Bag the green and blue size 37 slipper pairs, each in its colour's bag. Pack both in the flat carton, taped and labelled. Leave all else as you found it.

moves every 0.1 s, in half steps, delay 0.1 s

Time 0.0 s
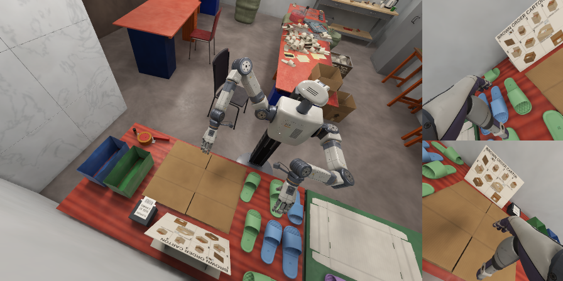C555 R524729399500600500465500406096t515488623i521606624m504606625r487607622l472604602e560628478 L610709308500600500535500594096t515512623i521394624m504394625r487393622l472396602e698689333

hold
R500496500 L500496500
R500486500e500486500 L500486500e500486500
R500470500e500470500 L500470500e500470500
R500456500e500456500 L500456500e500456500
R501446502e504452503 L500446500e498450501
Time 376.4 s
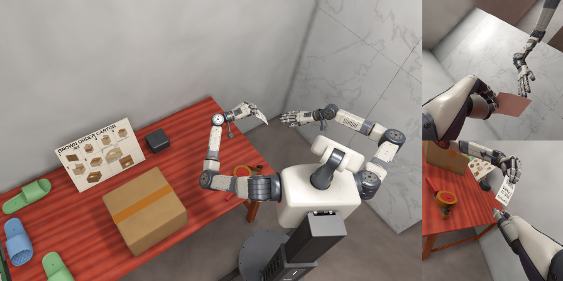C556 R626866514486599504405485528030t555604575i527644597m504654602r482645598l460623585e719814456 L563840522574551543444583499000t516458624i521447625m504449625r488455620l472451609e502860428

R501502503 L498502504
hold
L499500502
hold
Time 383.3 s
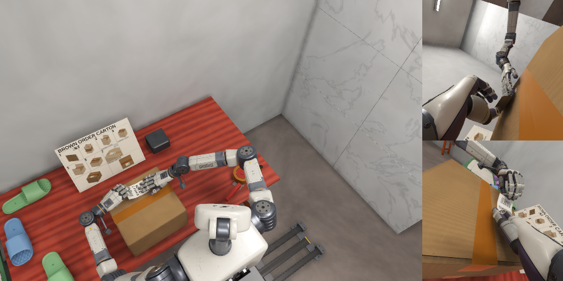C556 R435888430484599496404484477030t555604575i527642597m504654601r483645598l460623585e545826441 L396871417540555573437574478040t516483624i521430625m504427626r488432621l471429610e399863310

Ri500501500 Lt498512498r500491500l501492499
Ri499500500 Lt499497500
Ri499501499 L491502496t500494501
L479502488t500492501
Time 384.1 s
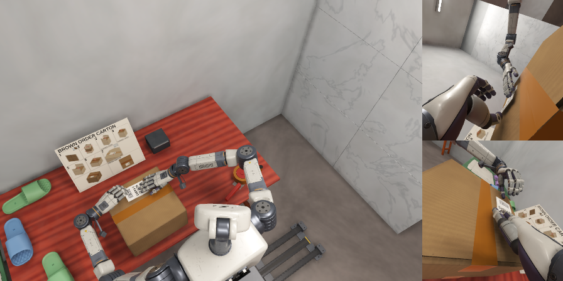C556 R435888430484599496404484477030t555604575i526644596m504654601r482645598l460623585e545826441 L390870413540555573437574479040t515481624i521426625m504425626r488425621l472423609e398862309

Rm501492508 L449496468
L447494467
Rm501492509 L457496474
L478498487
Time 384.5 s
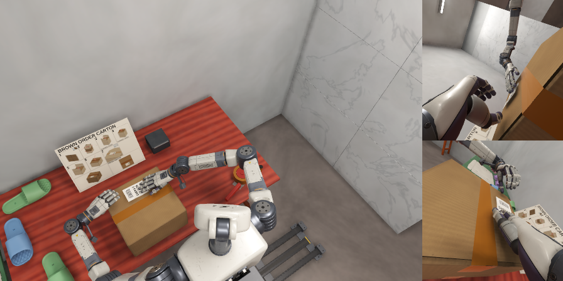C556 R435888430484599496404484477030t555604575i526644596m504654601r482645597l460623585e545826441 L380869406540555573437574479040t515481625i521426625m504425626r488425621l472423609e394858307

Rm500491509
hold
Rm500491509r501500500 L499502502
R502504501 L494498499t500506500i500494500m500494500r500494500l501495500
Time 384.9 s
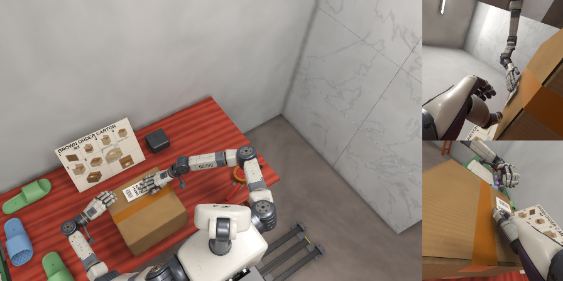C556 R435887430484599496404484477030t555604575i526644596m504654601r482645598l460623585e545826441 L379869406540555573437574478040t515481625i521426625m504425626r488425621l472423609e394858307

R493488496 L466476483t500518500i500482500m500483500r500484501l500483498
R482472491501502494500m501491510 L437450464t500519500i500481500m500482500r500483501l500482498
R469476482e463478502 L417434452m500486500r500486500
R461496476m500495505e459488497 L416436449
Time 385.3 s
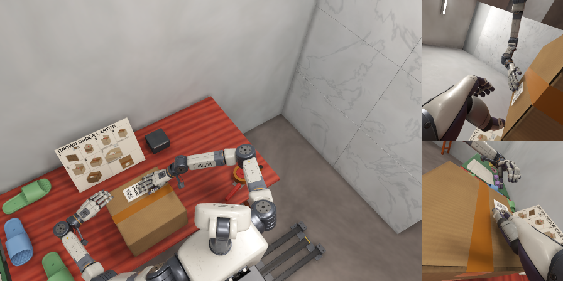C556 R432884428486599497404486477026t555604575i526644596m505646610r483645598l460623585e542823441 L369861400540556573437574478076t515498625i521407625m504408626r488408622l472405607e389852306

R470518480m500502498 L416436449
R487532491m500503497 L420438454498500499500
R499532497m500503497 L448458470
R498518499m500502498 L479484489
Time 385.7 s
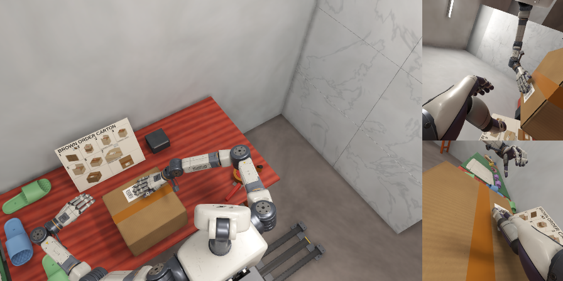C556 R428887426484599497404484478030t555604575i526644596m504653602r483645598l460623585e538825440 L355850391540556573437574478080t515501625i521406625m504405626r488405622l472404607e382842308

R487492494m500501499
R476472486
R464474478
R461494474
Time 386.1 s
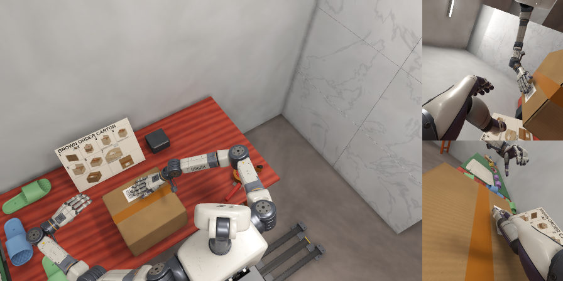C556 R423884423486599497404486477030t555604575i526644596m504654602r483645598l460623585e534823440 L354850391540556572437574478080t515500625i521406625m504405626r488405622l472404607e382842308

R474520480
R487534491
R496528498
R500510500
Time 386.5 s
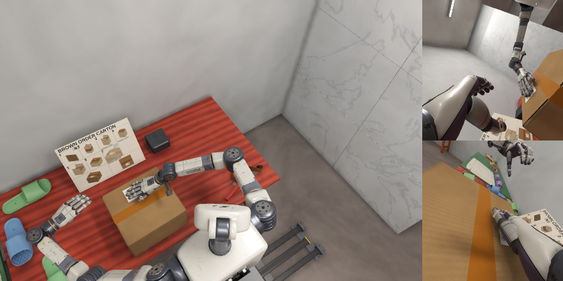C556 R420888421486599497404485477031t555604575i526644596m504656599r483645597l460623585e529826438 L354850391540556572437574478080t515500625i521406625m504405626r488405622l472404607e382842308

R504482502i501499501m500497503e504482506
R510456507m500496504r499499501e512466512
R525438517e527460518
R544436529m500500501e548464520
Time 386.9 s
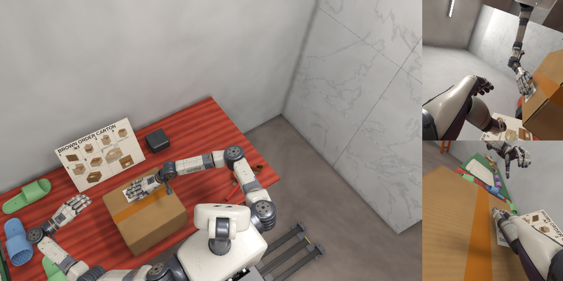C556 R422881422486599497404486477029t555604575i527643597m504652603r482645598l460623585e532821440 L354850391540556573437574478080t515500625i521406625m504405626r488405622l472404607e382842308

R566444542m500501499e572470520
R582452554e585474518
R590458561e594478513
R590458561m500499500e595480507
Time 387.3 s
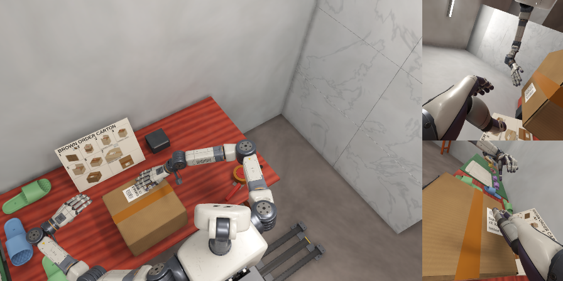C556 R437871432486599497404486477028t555604575i527643597m504651605r482644598l460623585e548816444 L354850391540556573437574478080t515500625i521406625m504405626r488405622l472404607e382842308

R590460558m500499500e589482502
R590458558m500499500e587484496
R590460558m500505494e580484493
R590460561e580486488
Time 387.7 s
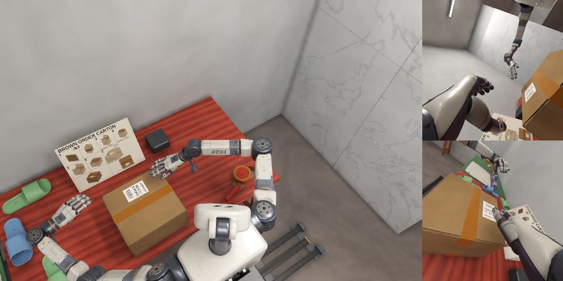C556 R455863444486599497404486477026t555604575i527643597m504647609r482644598l460623585e565813443 L354850391540556573437574478080t515500625i521406625m504405626r488405622l472404607e382842308

R590460561e574486486
R584462555e566488484 L500500500
R556476537e541490489
Rm500499500e515492496
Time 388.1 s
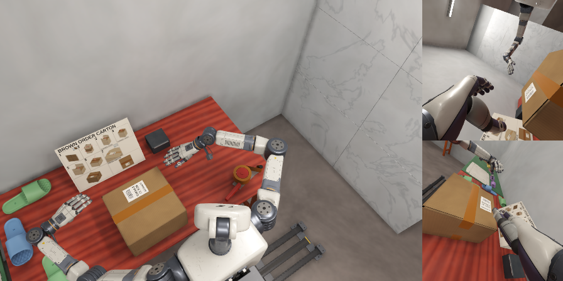C556 R471855454486599497404486477028t555604575i527643597m504651606r482644598l460623585e578810440 L355850391540556573437574478080t515500625i521406625m504405626r488405622l472404607e382842308

R501500503
Rm500503496
hold
Rm500506493
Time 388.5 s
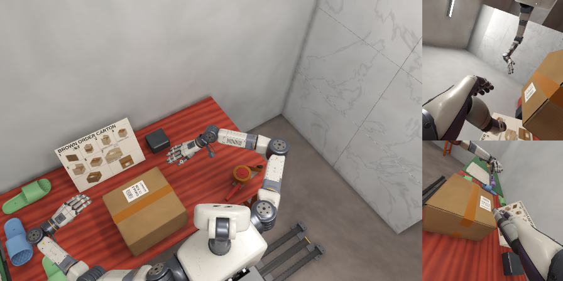C556 R471855454487599497404486477027t555604575i527643597m504649608r482644598l460623585e578810441 L354850391540556572437574478080t515500625i521406625m504405626r488405622l472404607e382842308

hold
R501500498 L502498501
R501498498m500499500
Rm500503496
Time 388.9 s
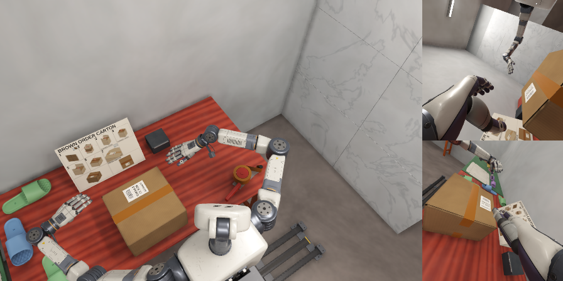C556 R471855454487599497404486477028t555604575i527643597m504650607r482644598l460623585e578810441 L355850391540556572437574478080t515500625i521406625m504405626r488405622l472404607e382842308

hold
hold
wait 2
Rm500499500
Rm500503496
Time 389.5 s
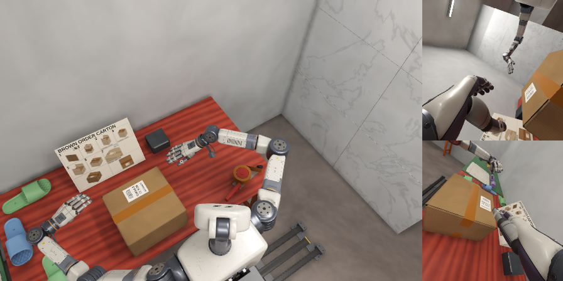C556 R471855454487599497404486477028t555604575i527643597m504650607r482644598l460623585e578810441 L355850391540556572437574478080t515500625i521406625m504405626r488405622l472404607e382842308

hold
hold
hold
hold
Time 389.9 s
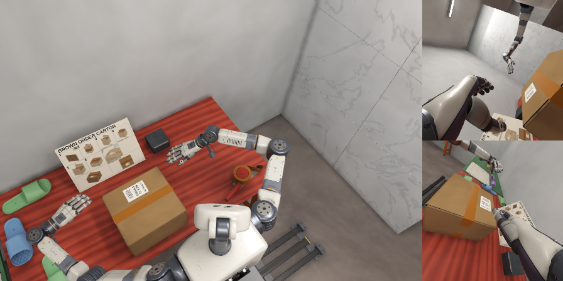C556 R471855454487599497404486477028t555604575i527643597m504650607r482644598l460623585e578810441 L355850391540556572437574478080t515500625i521406625m504405626r488405622l472404607e382842308

hold
hold
hold
hold
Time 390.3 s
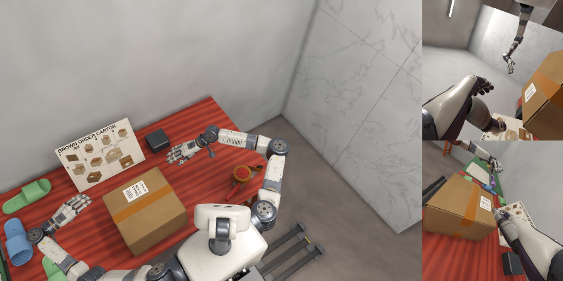C556 R471855454487599497404486477028t555604575i527643597m504650606r482644598l460623585e578810440 L355850391540556572437574478080t515500625i521406625m504405626r488405622l472404607e382842308

hold
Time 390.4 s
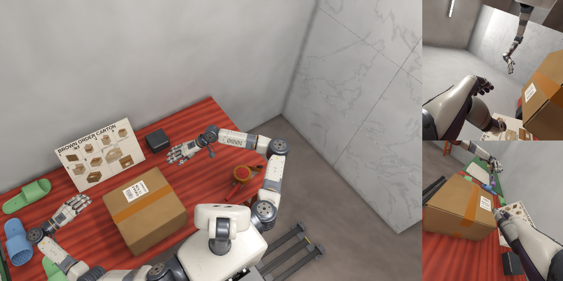C556 R471855454487599497404486477028t555604575i527643597m504650606r482644598l460623585e578810440 L355850391540556572437574478080t515500625i521406625m504405626r488405622l472404607e382842308

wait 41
Rm500499500
Rm500503496
Rm500504495
hold
hold
hold
hold
Rm500499500
Rm500503496
hold
hold
hold
hold
hold
hold
Rm500499500
Rm500503496
Rm500504495
hold
hold
hold
hold
Rm500499500
Rm500503496
hold
hold
hold
hold
hold
Rm500499500
Rm500503496
Rm500504495
hold
hold
hold
hold
Rm500499500
Rm500503496
hold
hold
hold
hold
hold
hold
hold
Rm500499500
Rm500503496
Rm500504495
hold
hold
hold
hold
Rm500499500
Rm500503496
hold
hold
hold
hold
hold
hold
hold
hold
Rm500499500
Rm500503496
Rm500504495
hold
hold
hold
hold
Rm500499500
Rm500503496
hold
hold
hold
hold
hold
hold
hold
hold
Rm500499500
Rm500503496
Rm500504495
hold
hold
hold
hold
Rm500499500
Rm500503496
done
